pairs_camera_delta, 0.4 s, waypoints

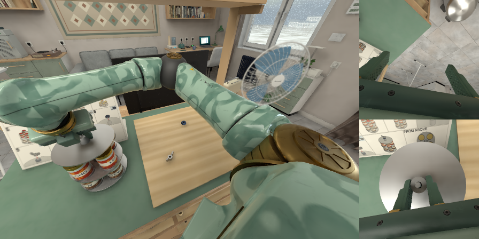R -306 57 385, -27 40 88, 85 -33 41, 27. L -459 218 17, -33 53 78, -61 50 -61, 110. Base. Head -52 39. Camera 489, 0 -78 -63

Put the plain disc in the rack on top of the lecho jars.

R: position x=+0 y=+18 z=+13 rotation rx=+0.1 ry=+0.0 rz=+0.0 grip=+15 | L: position x=+0 y=+0 z=+0 | base forward=+0 left=+0 turn_left=+0.0
